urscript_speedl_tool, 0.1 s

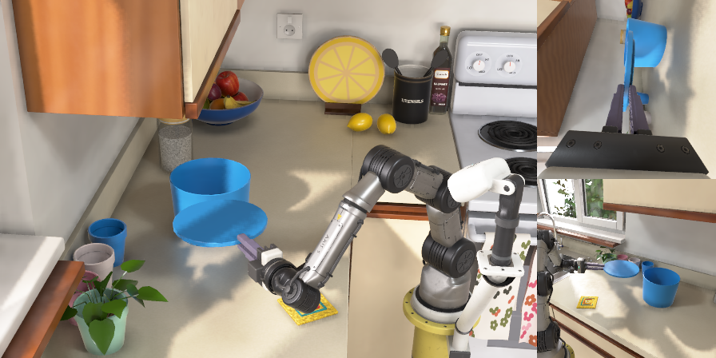R -48 940 1490, -48 6 88, 3 100 -5, 9. Camera 1101, 0 47 88, 100 -1 0

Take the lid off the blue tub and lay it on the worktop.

speedl(in_tool([-0.005, 0.191, 0.001, -0.47, -0.02, 0.05]), a=5)
rq_move(254)
